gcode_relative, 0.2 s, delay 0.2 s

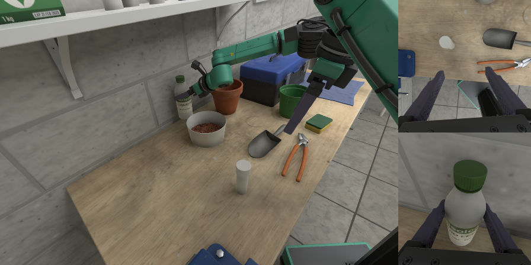R 691 -522 143, 73 -50 -48, -56 -83 0, 64. L 396 -121 258, 20 -14 -97, -57 -82 0, 78. Camera 594 224 500, 4 -79 -61, -100 1 -8

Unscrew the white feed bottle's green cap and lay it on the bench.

T1 G91 G1 X-10.3 Y13.8 Z30.1 A0.0 B0.1 C7.5 S58.2
T2 G91 G1 X-0.1 Y0.0 Z0.0
